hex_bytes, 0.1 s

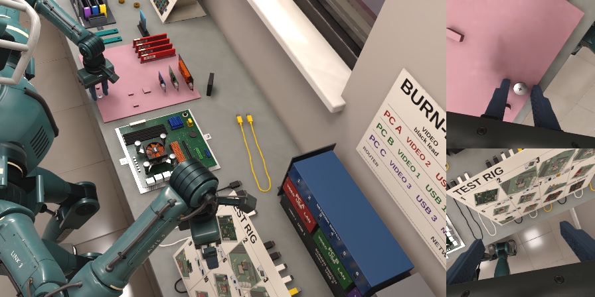R 54 807 382, 17 98 4, 22 0 -98, 110. L -299 1157 1054, 0 100 0, -77 0 -64, 31. Base. Camera 1170, 9 80 59, 99 -11 0

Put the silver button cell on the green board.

8008008008008008000007F67FF7FD800800800FEF800800800
